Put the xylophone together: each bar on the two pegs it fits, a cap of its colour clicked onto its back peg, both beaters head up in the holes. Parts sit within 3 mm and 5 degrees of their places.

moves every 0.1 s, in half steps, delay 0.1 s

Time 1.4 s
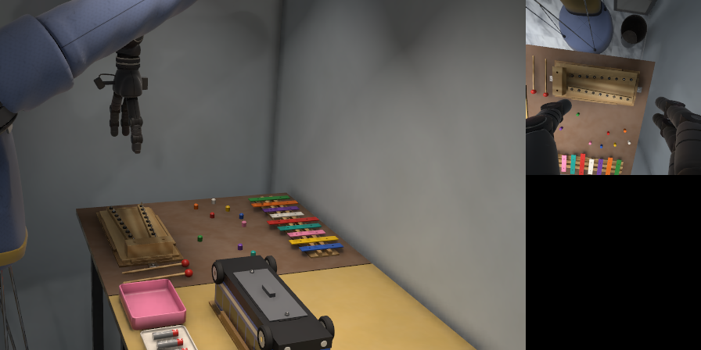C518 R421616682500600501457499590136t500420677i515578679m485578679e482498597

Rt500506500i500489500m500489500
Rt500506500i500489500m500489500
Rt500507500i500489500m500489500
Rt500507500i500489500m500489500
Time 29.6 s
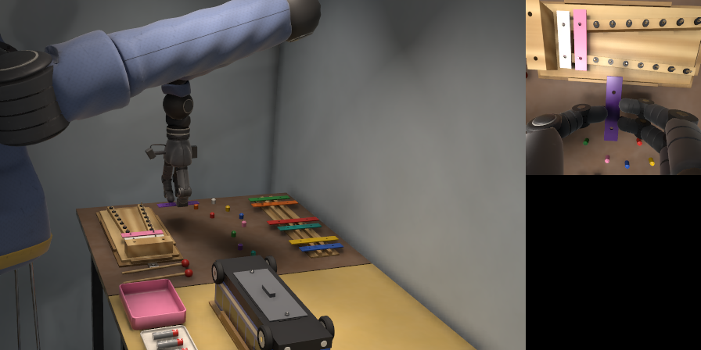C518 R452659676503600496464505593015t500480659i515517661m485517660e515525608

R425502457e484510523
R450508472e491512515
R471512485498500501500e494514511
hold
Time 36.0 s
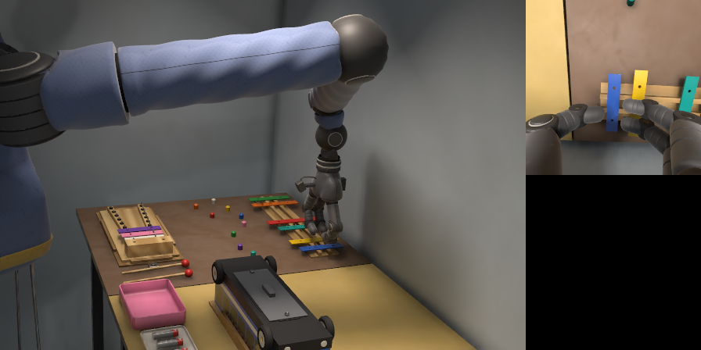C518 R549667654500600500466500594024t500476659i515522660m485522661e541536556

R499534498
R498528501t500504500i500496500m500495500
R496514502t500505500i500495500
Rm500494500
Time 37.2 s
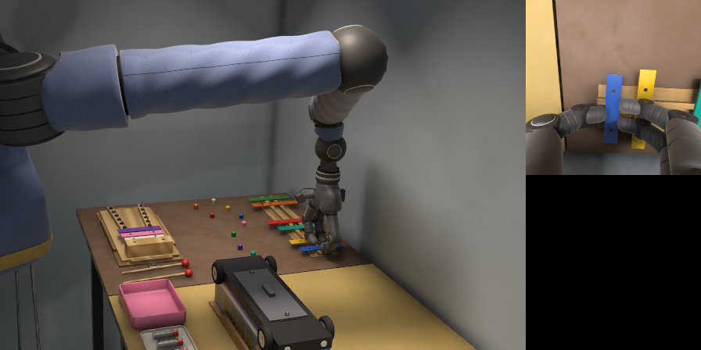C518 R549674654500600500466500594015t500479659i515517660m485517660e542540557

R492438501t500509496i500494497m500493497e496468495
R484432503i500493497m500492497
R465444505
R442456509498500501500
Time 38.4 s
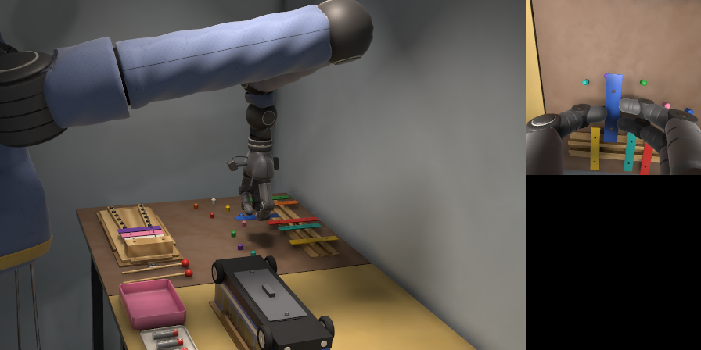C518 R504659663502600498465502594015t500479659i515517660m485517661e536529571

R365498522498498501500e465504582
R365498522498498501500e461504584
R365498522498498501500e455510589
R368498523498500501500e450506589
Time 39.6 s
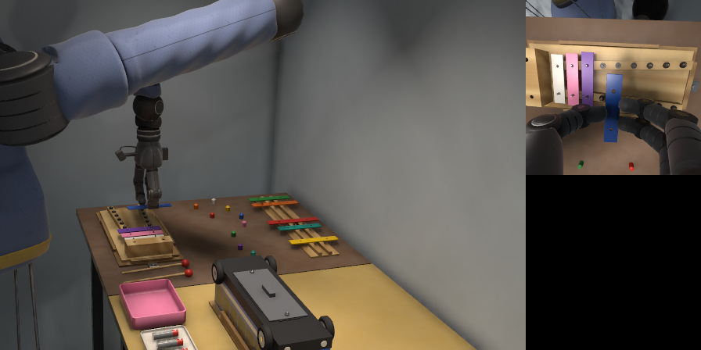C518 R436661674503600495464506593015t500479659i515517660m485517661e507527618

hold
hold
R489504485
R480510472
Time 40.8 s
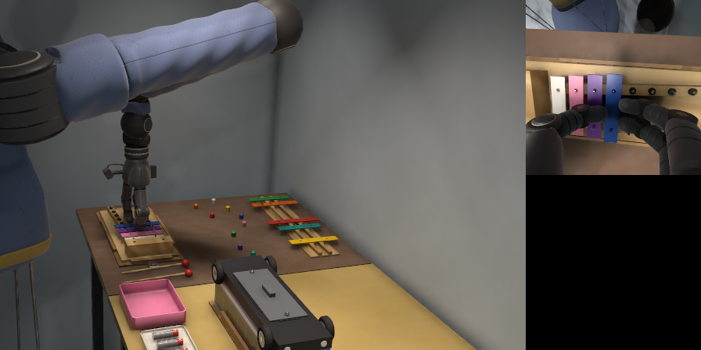C518 R430670665502600494463506593015t500479659i515517661m485517661e508534620

hold
R497498499
hold
Rt500509495i500492495
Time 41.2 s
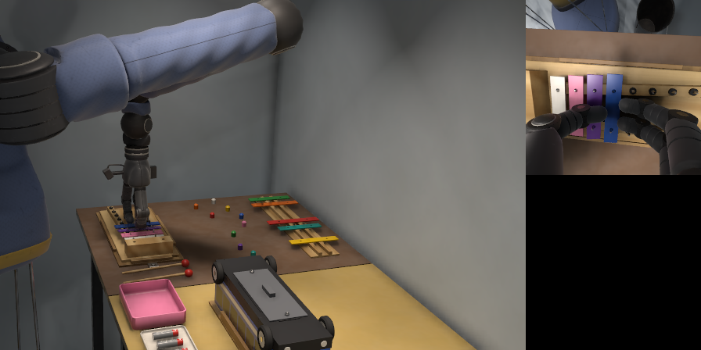C518 R430670665502600494463506593015t500479659i515517661m485517661e508534620

hold
Rt500508496i500493496m500493497
Rt500503499i500497499m500497499
Rt500499500i500501500m500501500
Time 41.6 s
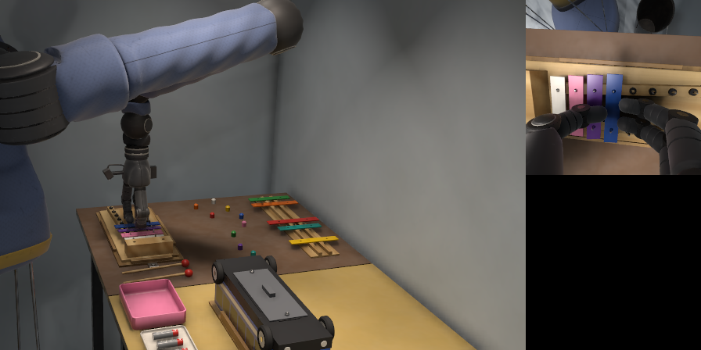C518 R430670665502600494463506593015t500479659i515517660m485517661e508534620

Rt500498500i500502500m500502500
Rt500496500i500504500m500504500
hold
hold
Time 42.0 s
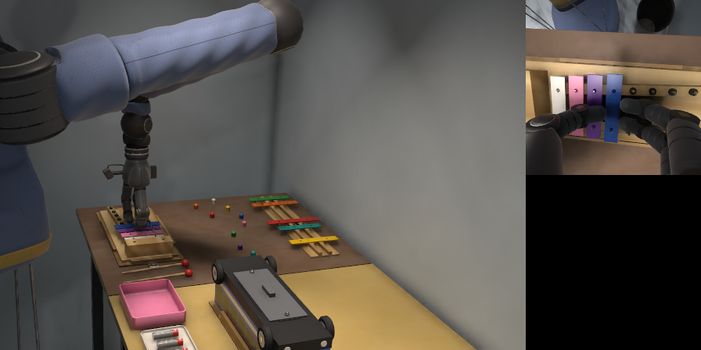C518 R430670665502600494463506593019t500478659i515519661m485519661e508534620

hold
R498498501t500498501
R498482501
R503464501t500497501i500502500m500502500
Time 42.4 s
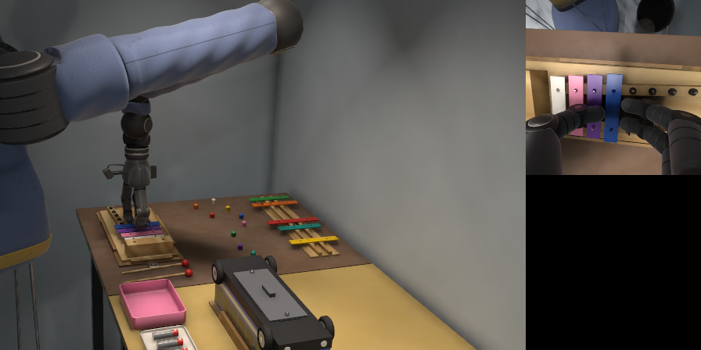C518 R430670665502600494463506593023t500476659i515521661m485521661e508534619

R538456507502500499500t500499500
R582462515t500501499m500502499e541470442
R615476525503502501500e551478428
R627488528m500500499
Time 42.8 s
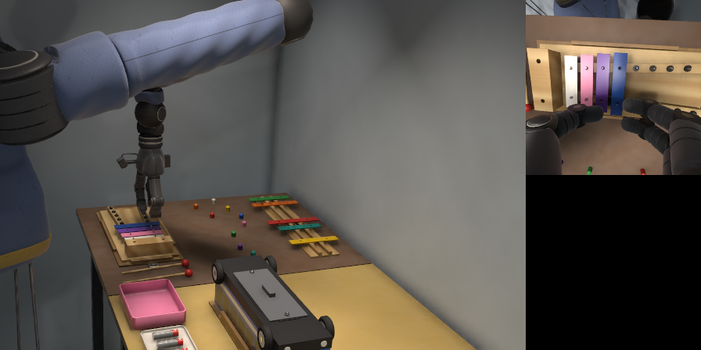C518 R442662668502600495463505593026t500474659i515523661m485523660e512528612

R631496528t500501500i500500499
R629496527502500499500e539500441
R629496527e534498445
R631494526504502498500e531502448
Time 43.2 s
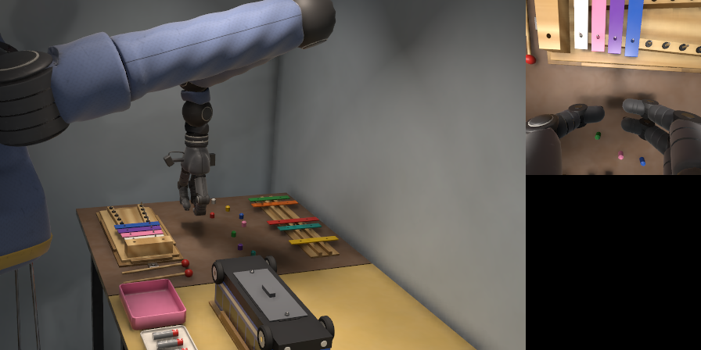C518 R470662673501600496464504593024t500476659i515523660m485523660e522527599

R631496526e524504461
R631498528503502501500e520506467
R630496529504500500500e516508473
R631496526e512508479
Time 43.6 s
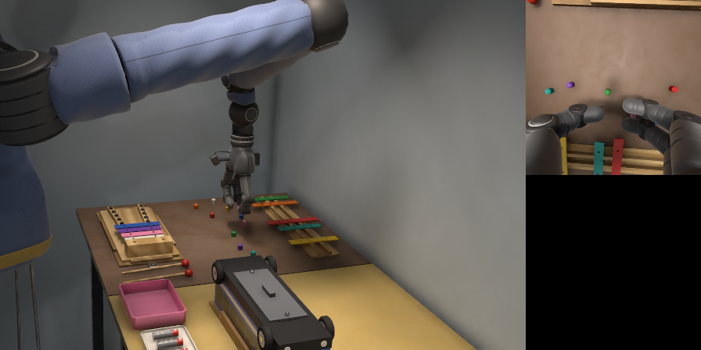C518 R495661678500600497465503594024t500476659i515523660m485523660e527527590

R629494527504500498500e507508490
R627496528504502498500
R610502525
R590516518
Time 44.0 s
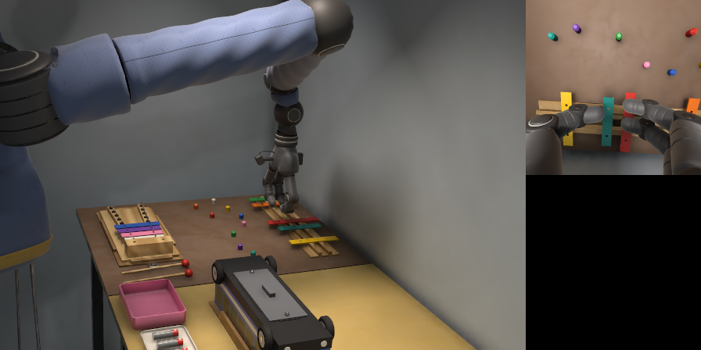C518 R526661685499600499465500594024t500476659i515523660m485523660e529528586

R556524512
R522528505
R503518501
hold
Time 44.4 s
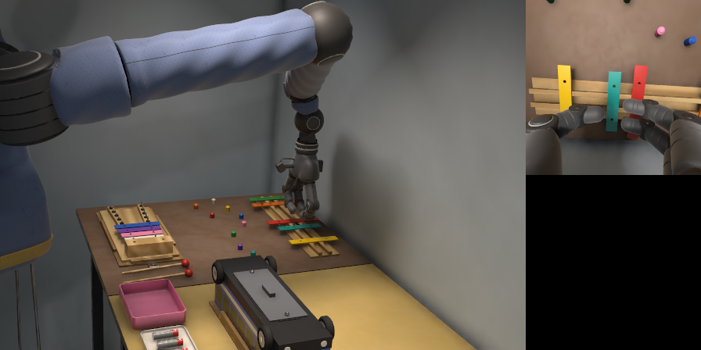C518 R537666687499600499465500594024t500476659i515523660m485523660e529533588

R496498500502500499500
hold
hold
R497510499
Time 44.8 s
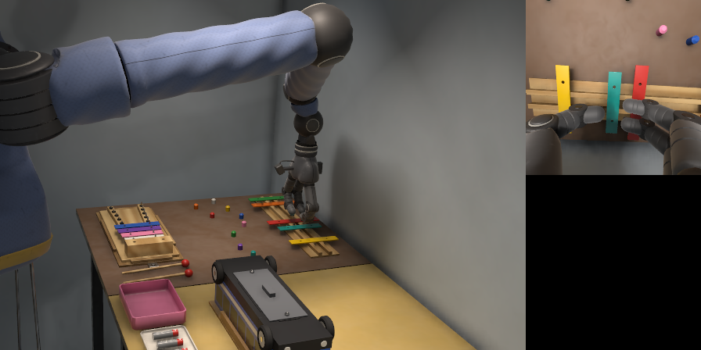C518 R537667687500600500465500594024t500476659i515523660m485523660e530534588

R497526499e499522512
R497532499e503536507
R498528501t500502500i500498500m500498500e507546501
R499518498t500505500i500495500m500495500e506538499
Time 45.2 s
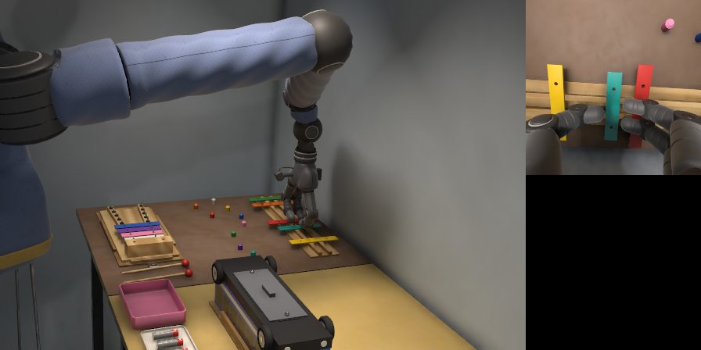C518 R537673687500600500465500594024t500476659i515523660m485523660e530537589

R497506499
Rt500504500i500495501m500496501
Rt500503500i500495500m500495500
R497498499t500499499i500499500m500499500
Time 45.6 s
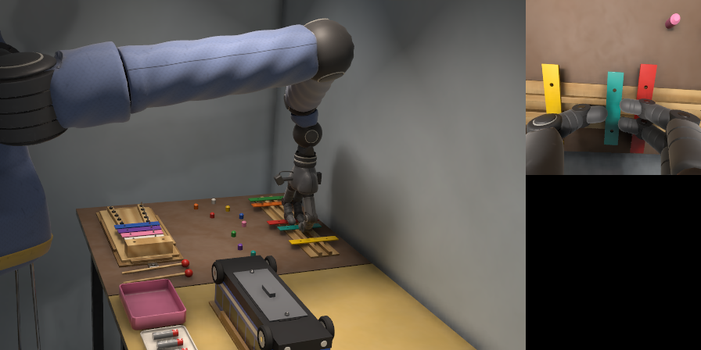C518 R537674687500600500465500594016t500480659i515518660m485518660e531541588

R497498499t500502497i500498498m500498498
R497482499
R497460499t500505498i500497499m500497499
R493440499i500496499m500496499
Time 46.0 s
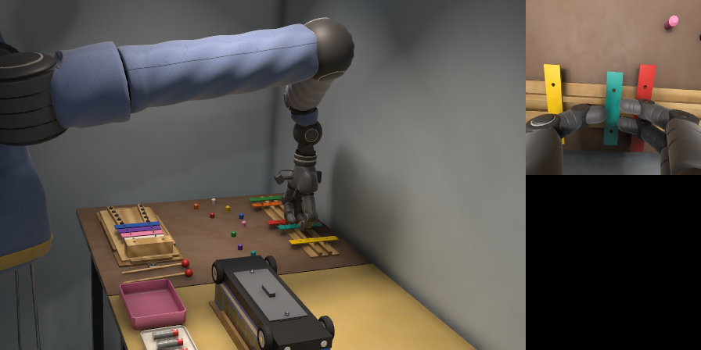C518 R537672687500600500465500594016t500479658i515518660m485518660e531540588

R486432498t500506498
R466440498i500495498m500495498
R444456497t500507497e494476505
R415474497497500499500i500494497m500494497e491482513
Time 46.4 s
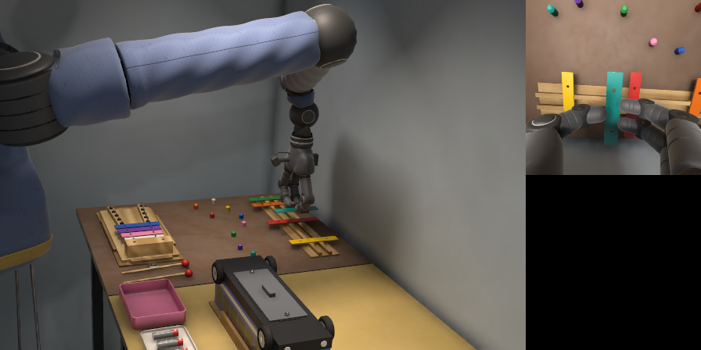C518 R532660686500600501465499594015t500480659i515518660m485518660e531534585

R392488494e488490521
R374498494496500500500t500508496i500493497m500493497
R365496493
R361496493t500510495i500492497m500492497
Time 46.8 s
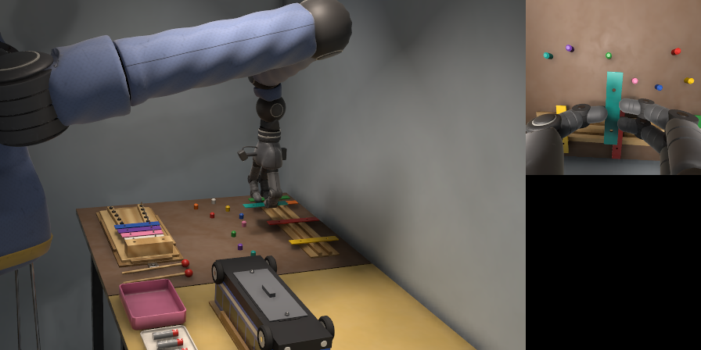C518 R509659685501600499465501594015t500480659i515517660m485517660e529530588

R360498491497498499500e478504543
R361500493496498500500e471502553
R361498493e467504557
R362498492496500502500e465506558
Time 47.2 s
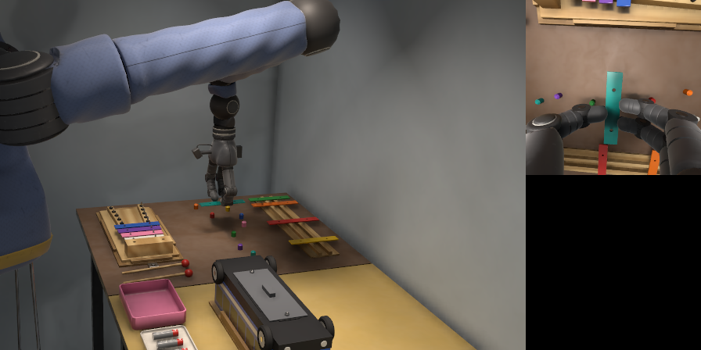C518 R480659684502600497465503593015t500480660i515517661m485517661e524530597

R362500492e458508563
R362500492497498499500
R369498492e446500569
R387498494498500501500e443472559
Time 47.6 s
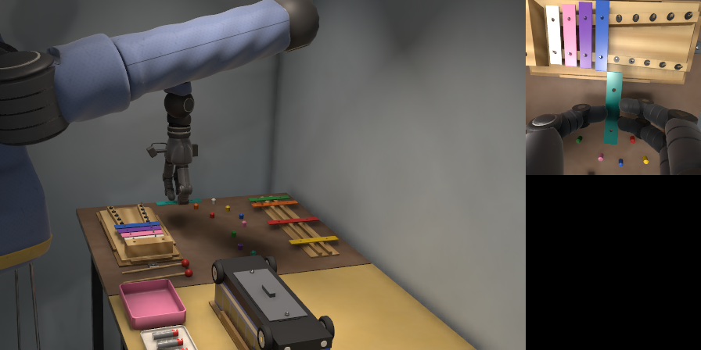C518 R451659682503600496464505593015t500480660i515517661m485517661e515530610

R408498496498500501500e448474550
R438504495e467498535
R463510497e485514520
R485510500
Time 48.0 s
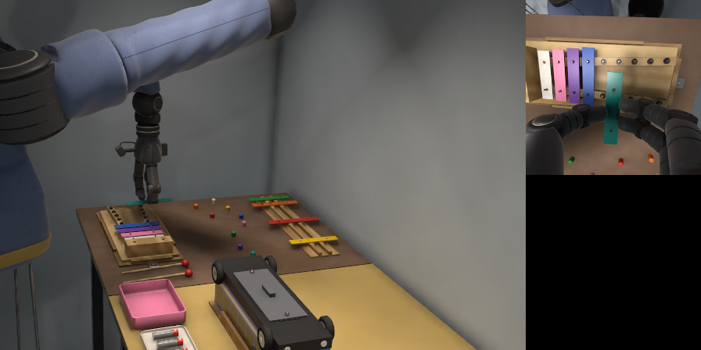C518 R435659682503600495464506593015t500480660i515517661m485517661e504526621

R494502501499500503500
hold
hold
R488504483
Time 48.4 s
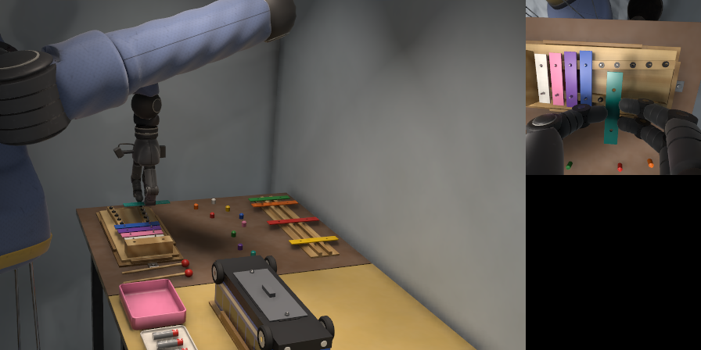C518 R434661682502600495464506593015t500480660i515517661m485517661e504528622

R480512470
R473518460
R472520458e498516505
R477522469
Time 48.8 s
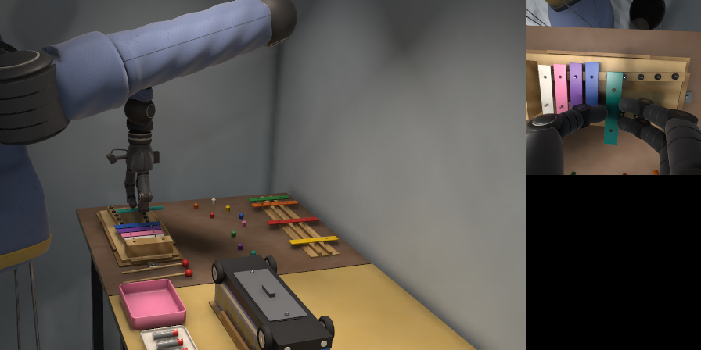C518 R430663676502600495464506593015t500480660i515517661m485517661e504530622

R486522484
R495524494
R497522497
R497512499
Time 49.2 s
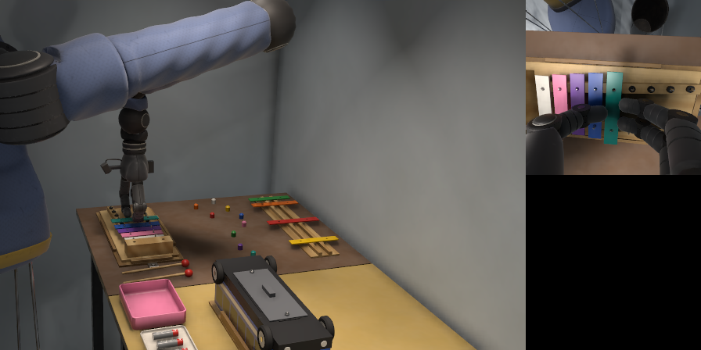C518 R428669672502600494464506593015t500480660i515517661m485517661e504533623

hold
hold
R498498501
hold
hold
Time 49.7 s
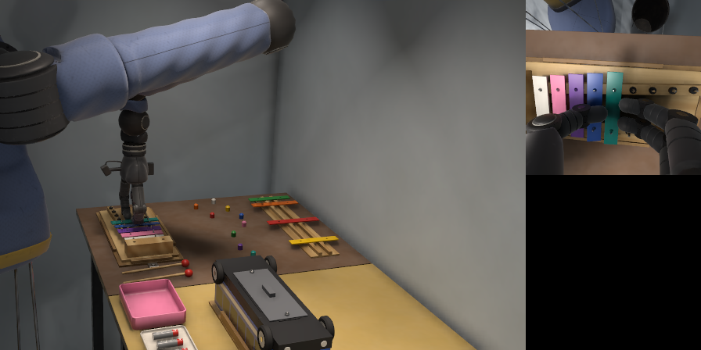C518 R427670672502600494464506593015t500480659i515517661m485517661e504534624

R497498499
hold
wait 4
Rt500505498i500496498m500496498
Rt500500499i500499500m500499500
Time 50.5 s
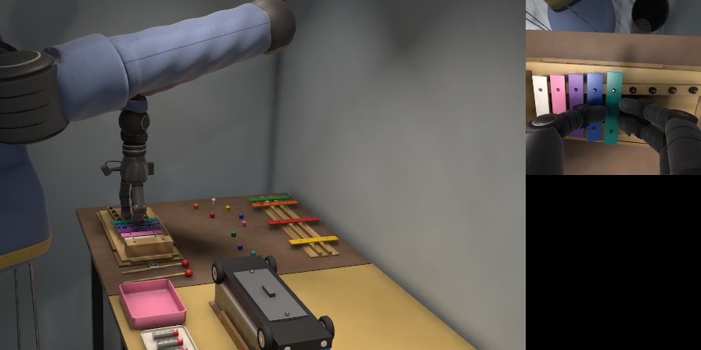C518 R427670672502600494464506593015t500480659i515517661m485517661e504534624

Rt500498500i500502500m500502500
Rt500497500i500503500m500503500
Rt500496500i500504500m500504500
hold
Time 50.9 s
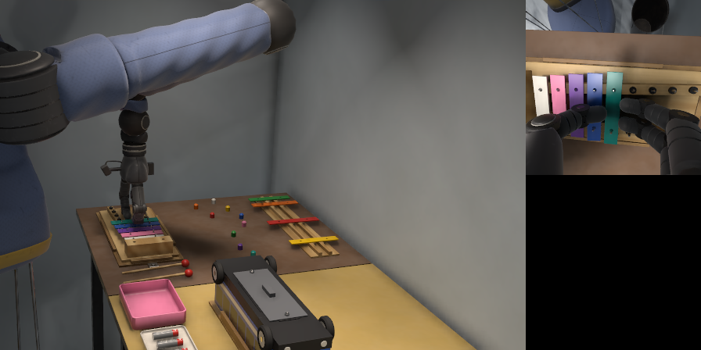C518 R427670672502600494464506593018t500478659i515519661m485519661e504534623

Rt500497501i500502500m500502500
Rt500498501
R498490501t500498501
R498474501
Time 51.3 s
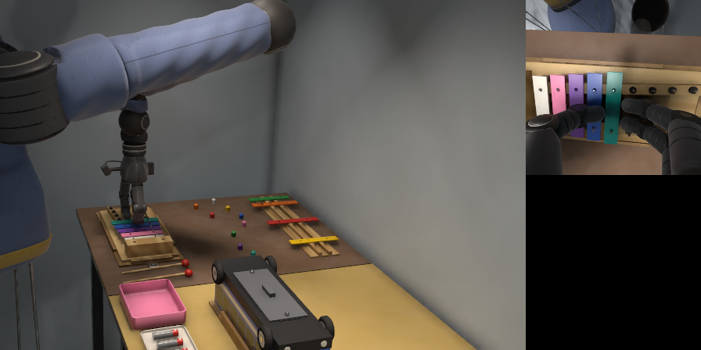C518 R427670672502600494464506593023t500476659i515521661m485521661e504534623

R517462514t500499500i500502500m500502500
R547458536t500501499i500502499m500501499
R575468558502500499500i500501499e515476475
R590484573e518484476
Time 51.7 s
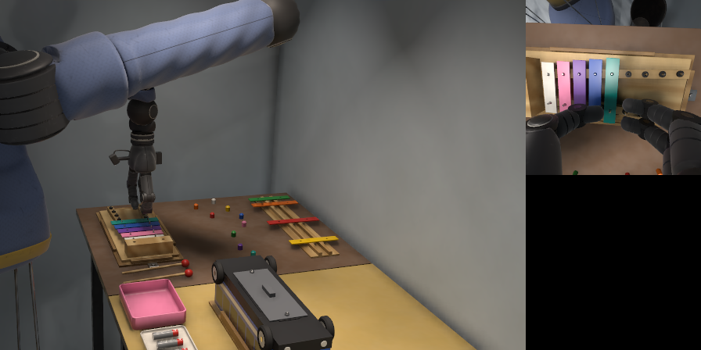C518 R434663677502600495464506593025t500475659i515523661m485522661e506530621

R597494577e515500484
R597496579503500501500e512504488
R597496579e506506495
R598496576e504508498
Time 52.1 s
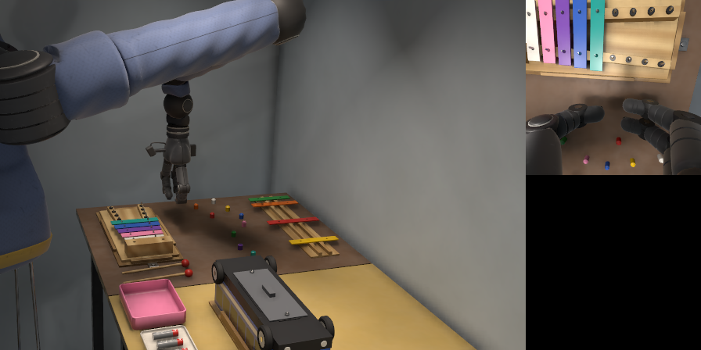C518 R455661693501600496464504593025t500475659i515523660m485522660e509528617

R597496577504502498500e495510509
R597498579e492512512
R597498579504502500500e487514519
R597498579
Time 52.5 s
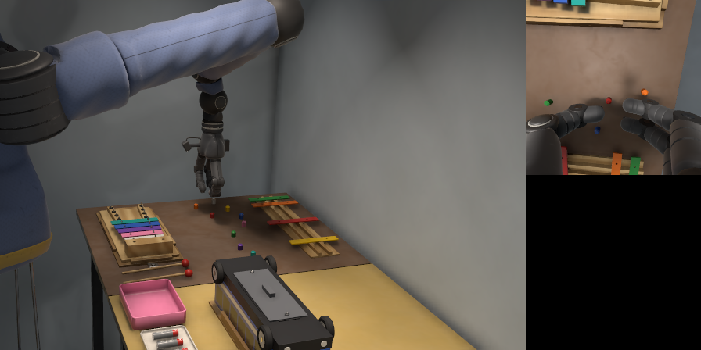C518 R477661710500600497465503593025t500475659i515523660m485522660e508529618

R597496577504500498500
R597496577504500498500
R597496577505500498500e462528546
R594496576e452532553
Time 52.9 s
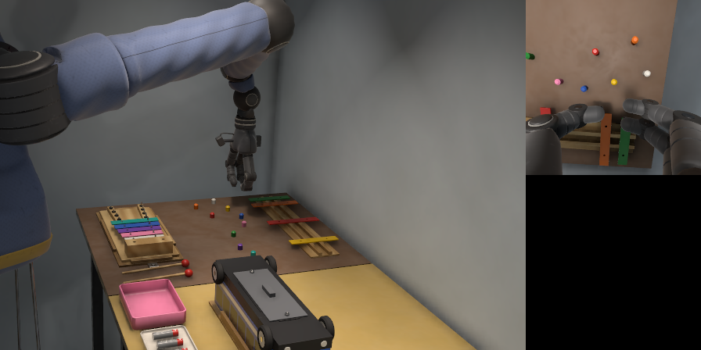C518 R498661726499600498465502594025t500475659i515523660m485522660e503534624

R582502568e448544554
R565514556504502498500e448556554
R544522539e458558543
R520526520e479556525
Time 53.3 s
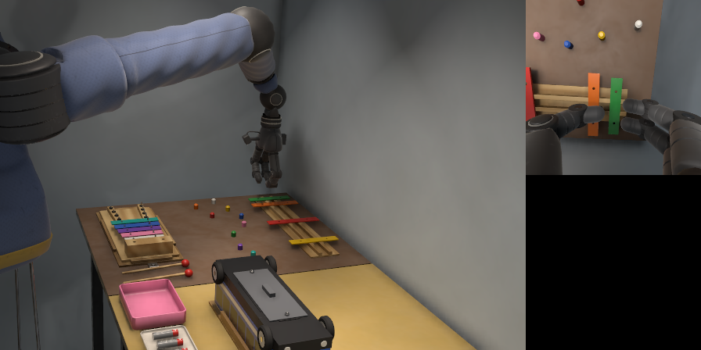C518 R515663739499600499466500594025t500475659i515523660m485522660e493541635

R502522505e492544512
R497510499
hold
hold
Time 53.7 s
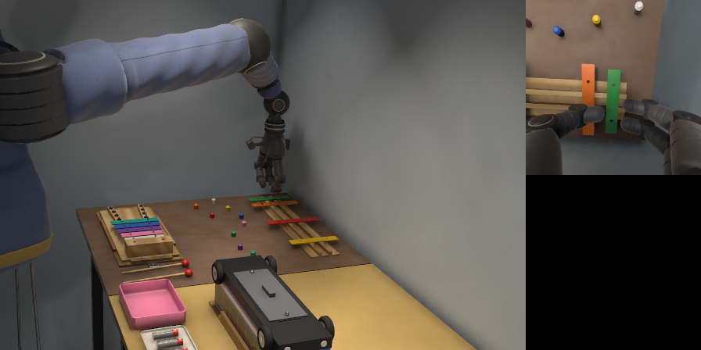C518 R517667741500600500466500594025t500475659i515523660m485522660e491548637

hold
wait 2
R497498497
hold
R497498497
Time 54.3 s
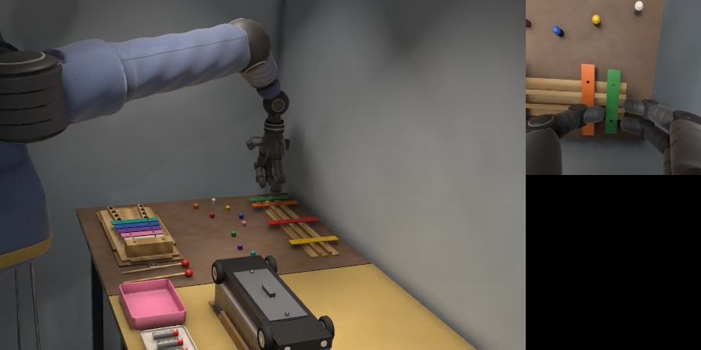C518 R517667741500600500466500594025t500475659i515523660m485522660e492547637

hold
hold
R498514496
R500530496
R498536496
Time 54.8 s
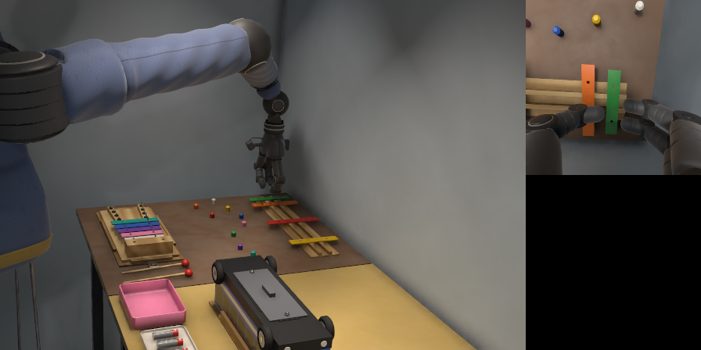C518 R517668740500600500466500594025t500475659i515523660m485522660e492548637

R497528499t500505500i500495500m500496500
R497516499m500495500
Rt500505500i500495500m500495500
Rt500503500i500495500m500495500
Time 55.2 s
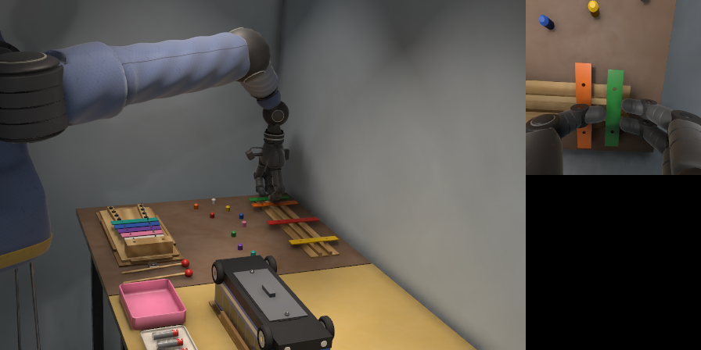C518 R517674740500600500466500594018t500479659i515520660m485520660e491553638

Rt500498500i500499500m500499500
Rt500501498i500498499m500498499
R497496497
R497478497t500504498i500498499m500498499
R497456497
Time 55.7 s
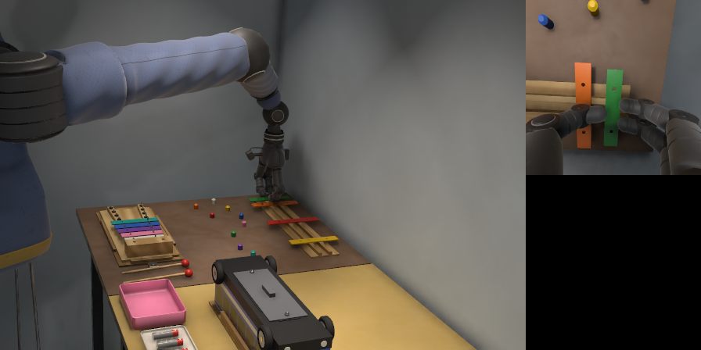C518 R517674740500600500466500594016t500479658i515517660m485517660e492553638

R493438494i500497499m500497499
R484434490t500505498i500496499
R469442481m500496499
R451458470t500506497i500495498e519462478
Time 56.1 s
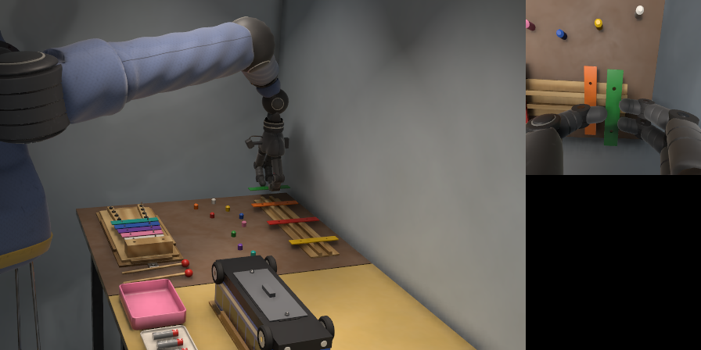C518 R516664739500600501466500594015t500479659i515518660m485518660e494545635

R427476456497498499500m500495498
R406490444
R393498434496500500500t500507496i500493497m500494497
R387498431e523486474
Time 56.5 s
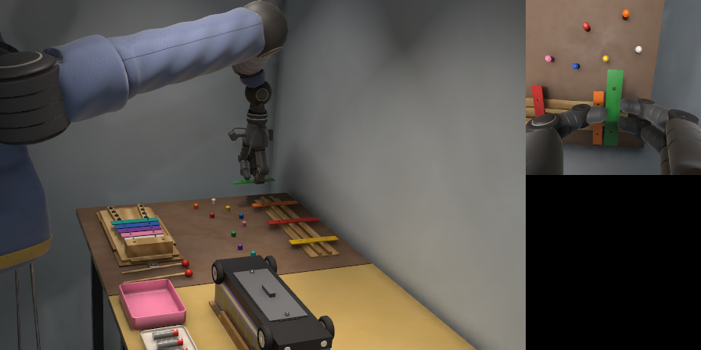C518 R502658731501600500465500594015t500480659i515517661m485518660e501536627

R383498430496500502500t500508496m500493497e516488482
R383498430496498502500e513494485
R382500429t500509495i500492496m500492496e507498492
R382500429496500500500
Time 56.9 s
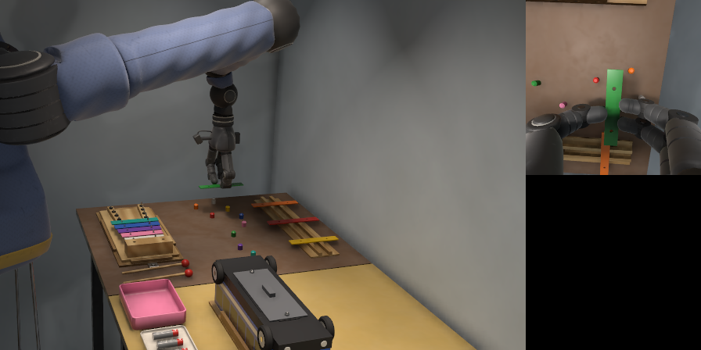C518 R478658717502600499465502594015t500480659i515517661m485517660e506533621

R382500429494500501500
R383500430e492506510
R388500432e481488515
R392498437496500500500e467468524
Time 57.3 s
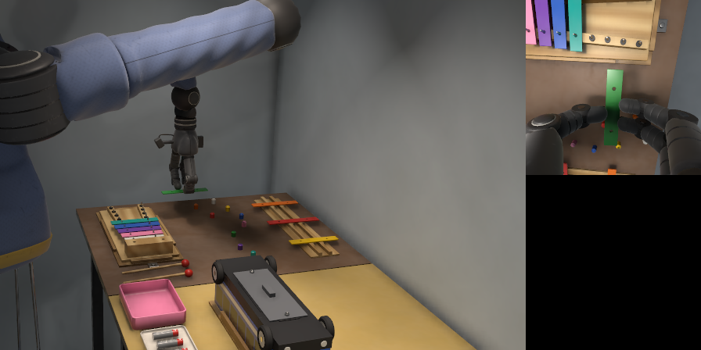C518 R454659702502600497464504593015t500480659i515517661m485517660e506532621

R407498446e471476522
R425502457e480496518
R452510471496500502500
R474512486
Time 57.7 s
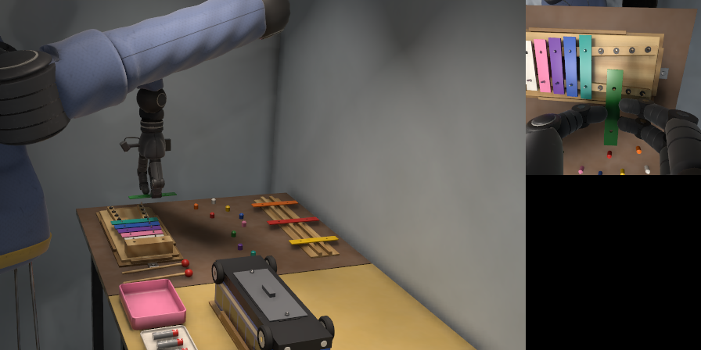C518 R435659690503600496464505593015t500480659i515517661m485517660e501527625

R489508494
hold
hold
hold
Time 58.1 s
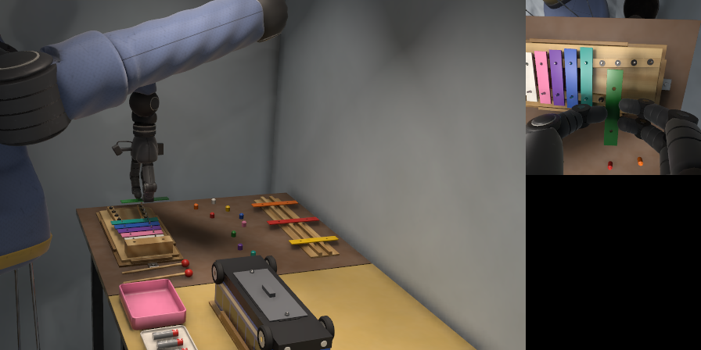C518 R432661688502600494464506593015t500480659i515517661m485517660e500528626

R487502486
R478510471500498500500
R470516459
R468518458
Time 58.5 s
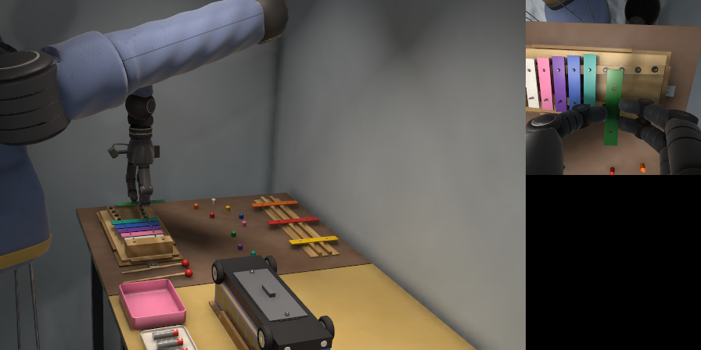C518 R429663684502600494464506593015t500480659i515517661m485517660e500530626

R475522470e497516508
R487524486
R495524494
R498522496
